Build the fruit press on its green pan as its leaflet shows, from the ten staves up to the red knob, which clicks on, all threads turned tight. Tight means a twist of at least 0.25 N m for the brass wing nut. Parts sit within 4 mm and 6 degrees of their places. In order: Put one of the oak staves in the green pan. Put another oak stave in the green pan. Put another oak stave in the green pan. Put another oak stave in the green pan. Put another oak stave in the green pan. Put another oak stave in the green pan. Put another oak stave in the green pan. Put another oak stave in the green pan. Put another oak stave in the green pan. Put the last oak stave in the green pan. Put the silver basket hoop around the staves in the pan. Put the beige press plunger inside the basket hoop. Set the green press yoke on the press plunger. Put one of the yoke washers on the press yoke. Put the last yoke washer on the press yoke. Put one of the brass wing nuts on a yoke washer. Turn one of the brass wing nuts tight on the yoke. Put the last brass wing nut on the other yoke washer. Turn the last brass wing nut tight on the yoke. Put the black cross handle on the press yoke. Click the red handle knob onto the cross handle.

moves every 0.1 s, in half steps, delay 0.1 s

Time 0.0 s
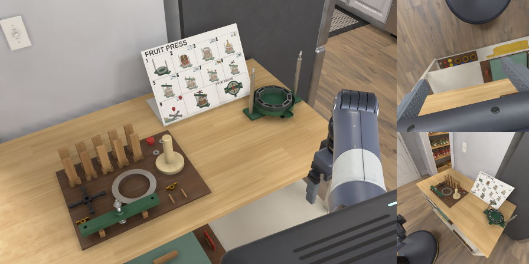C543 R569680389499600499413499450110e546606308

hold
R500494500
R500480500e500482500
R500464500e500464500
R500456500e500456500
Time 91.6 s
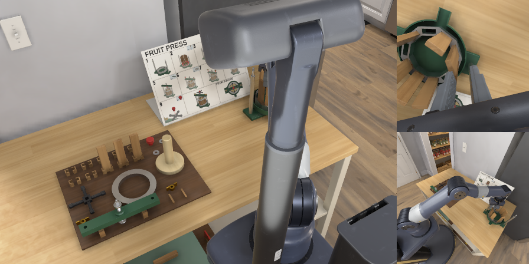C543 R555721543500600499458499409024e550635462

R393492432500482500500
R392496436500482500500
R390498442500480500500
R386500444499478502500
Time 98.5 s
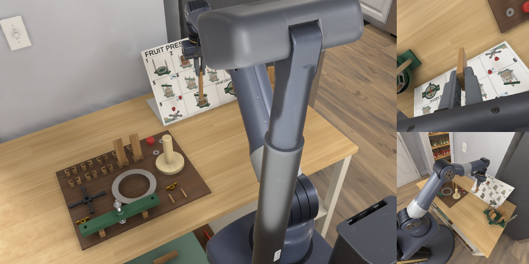C543 R499700536500600500402500480009e524629455

R580476537500542500500
R554484525500528500500
R529492512501516498500
hold
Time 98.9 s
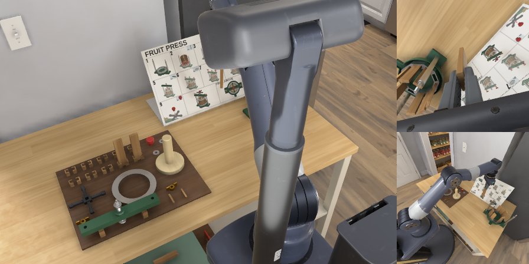C543 R516695545500600500401500512009e532635461

hold
hold
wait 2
R500498497
R498498496
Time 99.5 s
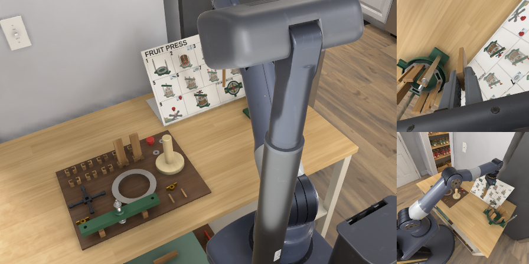C543 R517695545500600500401500515009e532635461

hold
hold
hold
B500496500
B500485500
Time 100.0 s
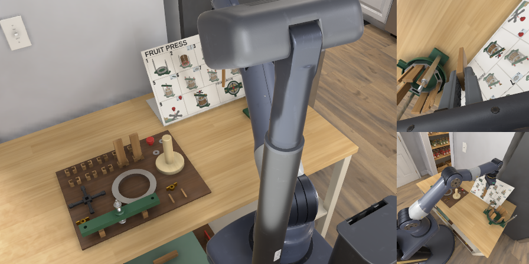C543 R517695545500600500401500514009e532635461

B500470500
B500457500
B500450499
B500445499
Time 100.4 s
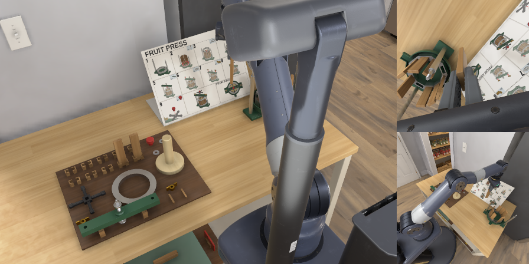C543 R527695551501600500401501515009e542635466

B500446500
B500453500
B500465500
B501479500
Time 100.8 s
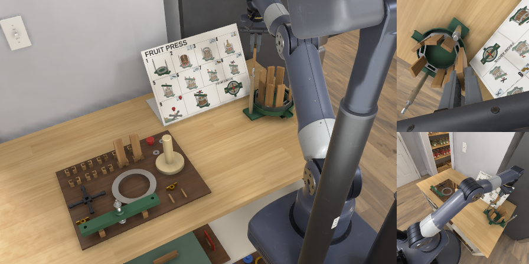C543 R548695562500600500401500515009e563635477

hold
hold
hold
hold
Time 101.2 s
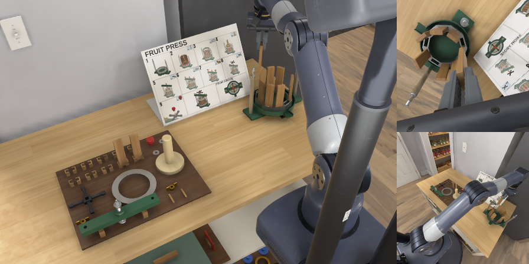C543 R552695564501600500401500515009e567635480

hold
hold
hold
R500506497
R500518497
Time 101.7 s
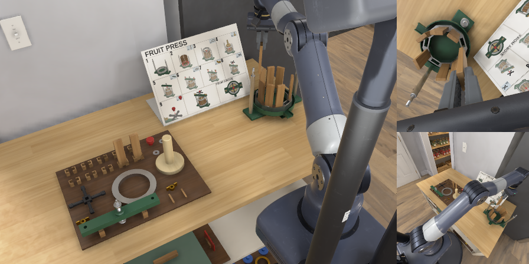C543 R552695564500600500401500515009e567635480

R500544497
R500568500
R500576500
R501570498
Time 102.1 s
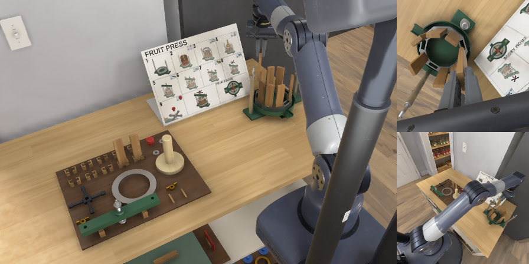C543 R552705564501600500401501515009e567636481

R501562498
R501550498
R501526498
R501506498
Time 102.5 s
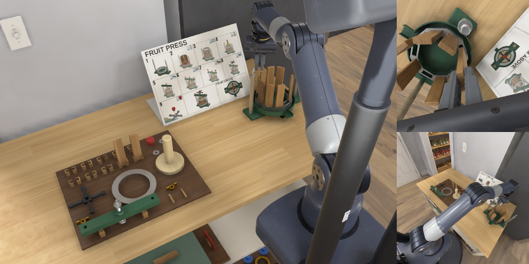C543 R552719564501600500401501515009e566639483

hold
hold
R502508497
R506516495
R505518496
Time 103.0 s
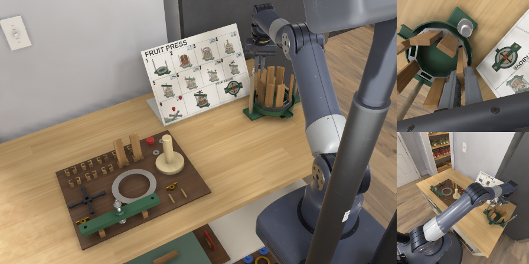C543 R552721564500600500401500515009e566639483

R501516498
R501518498
R501520498
R501522498
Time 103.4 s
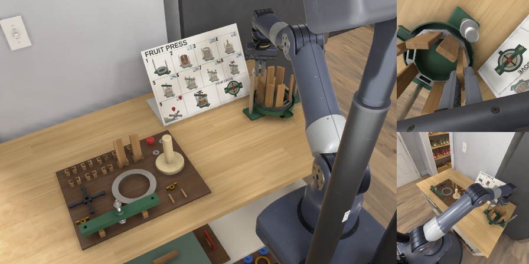C543 R552725564500600500401500515009e567640483

R501522498
R501512498
hold
R501500498
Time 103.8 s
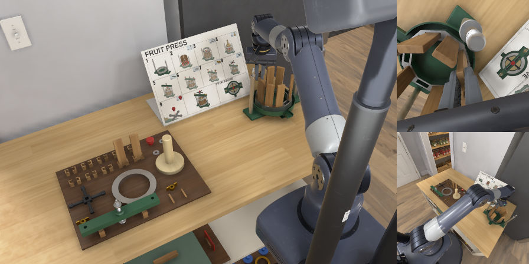C543 R552730564500600500401500515009e567642484

hold
R501500498500500500534
hold
hold
hold
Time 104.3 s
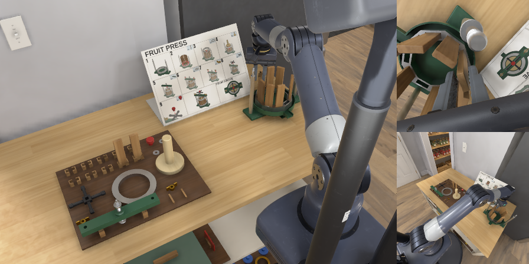C543 R553730564500600500401500515025e567642484

hold
hold
R501494498
R501474498
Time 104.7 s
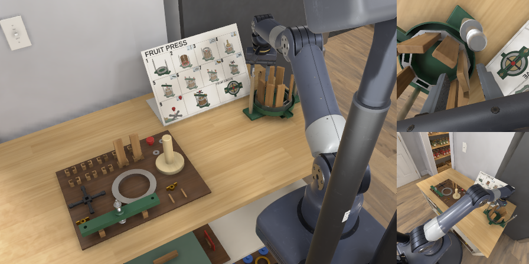C543 R553730564500600500401500515043e567642484

R498452496502498501500
R481456488502484501500
R462472478503466500500
R433486463504440498500
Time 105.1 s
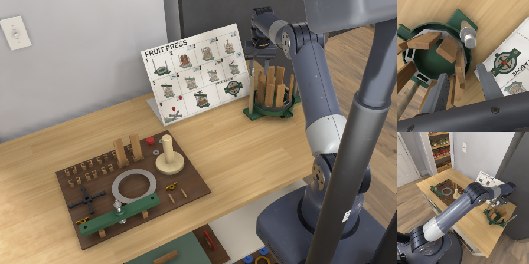C543 R550722562500600501400500506043e566638482

R407490447507418498500
R396496439508410496500
R394498438508406496500
R394500438506408495500
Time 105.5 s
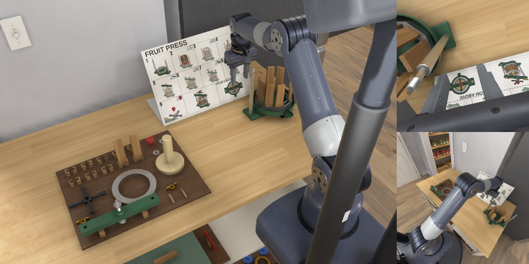C543 R529721551500600506416503446043e558630474

R392502436506410495500
R394502435508410493500
R396500434508410493500
R395500433508412493500
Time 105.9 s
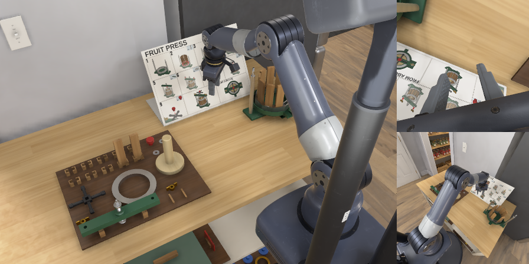C543 R505721537498599511471510405043e547625465

R394502435508412493500
R395502433507412491500
R392502434509410489500
R395500436510412490500
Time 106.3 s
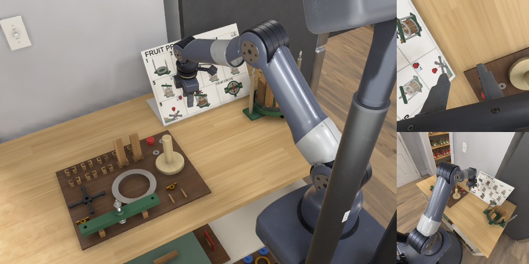C543 R481722522496599515538515409043e536625457

R394500435510410490500
R396500434511414489500
R393502432513412487500
R395500436511414486500
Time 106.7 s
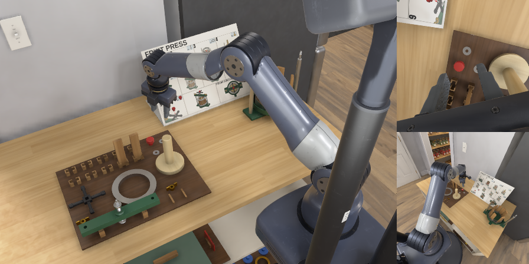C543 R457723508493598519588515455043e525629450

R394500435511414486500
R395500436513414487500
R401500438513418487500
R424500451510436490500
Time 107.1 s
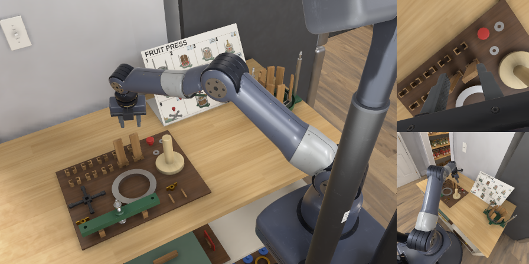C543 R433723493490597522598505520043e512638443

R447500467506456495500
R474498482502476497500
hold
hold
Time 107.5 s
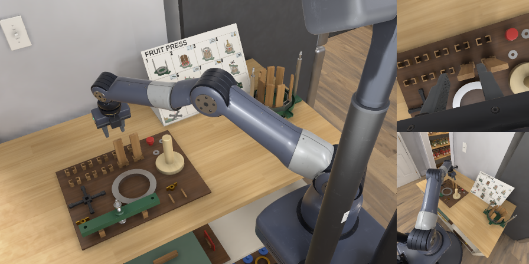C543 R423724487489597523588499547043e506647440

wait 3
R504498501
hold
hold
R503496500
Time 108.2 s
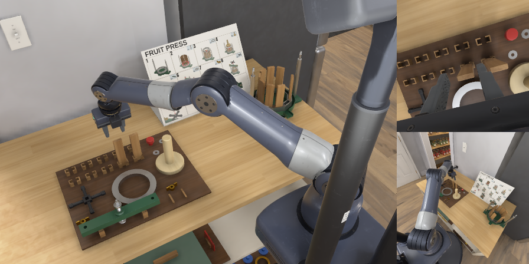C543 R423724487488597523588500547043e506646440

hold
R503500500
R501520498
R501540498
R501546498
R503538500
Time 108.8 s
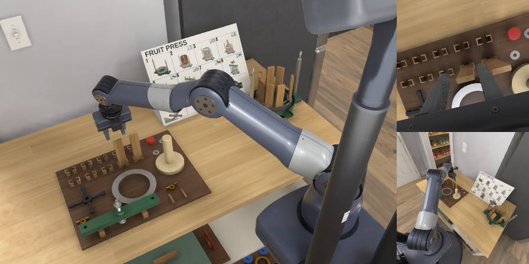C543 R423729487488597523588500547043e505648440

R504524498
hold
hold
hold
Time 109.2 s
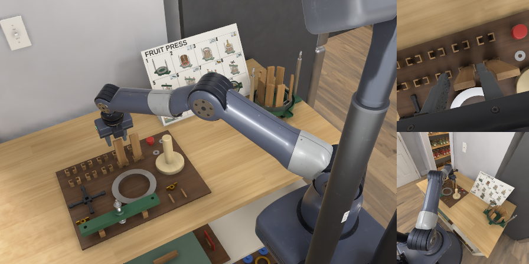C543 R423734487488597523588500547043e504650440

hold
R503498500502502501475
hold
hold
hold
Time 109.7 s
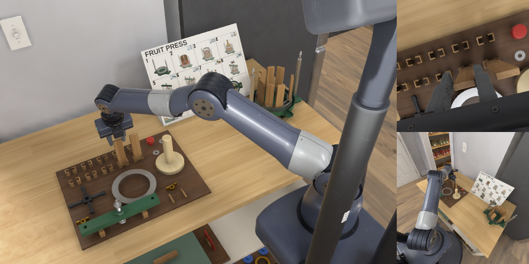C543 R423734487488596523589500546030e504650440

hold
hold
R503494500
R503474500
R503452502
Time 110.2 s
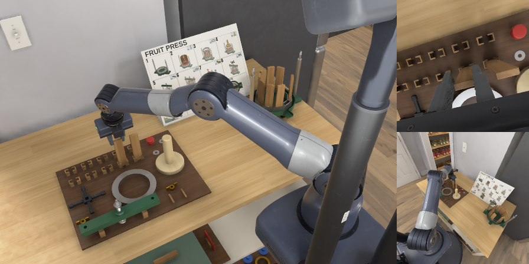C543 R423734487488597523589500546029e504650440

R511444516502502504500
R523448536505508509500
R542450563510516513500
R560450585513520515500
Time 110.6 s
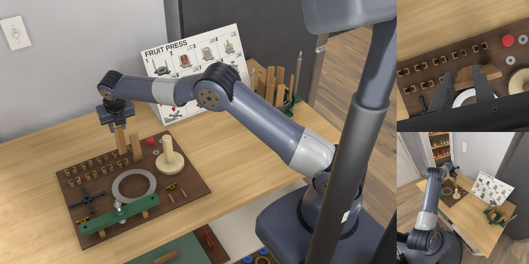C543 R426722493485595527591503542029e508643441

R576456592512524514500
R586462585510526510500
R598466576508528506500
R606470565502530504500
